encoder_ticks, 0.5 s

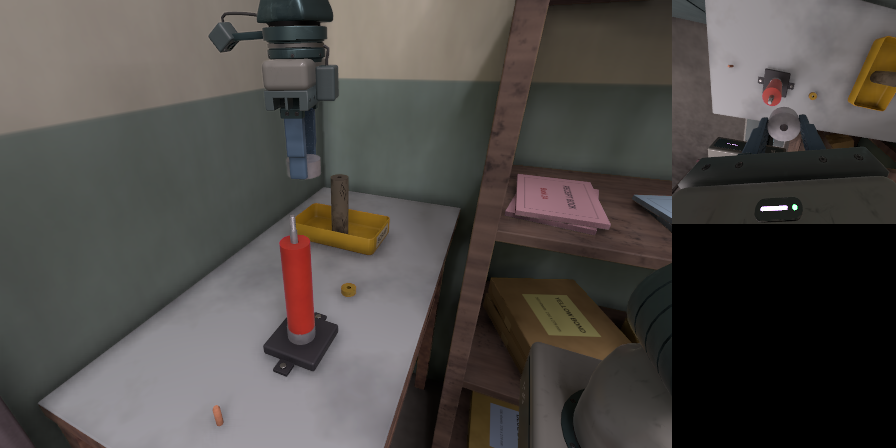R joints -8 7 -15 100 1 73 -25, 486 -41 293, 0 -1 -100, 31 -95 1, 42. Torso joints 418. Camera 255 323 424, 41 -79 -46, -89 -45 -1
1956,2127,1881,3186,2062,2882,1767,42,418

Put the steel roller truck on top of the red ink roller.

1958,2145,1882,3160,2066,2889,1759,29,418
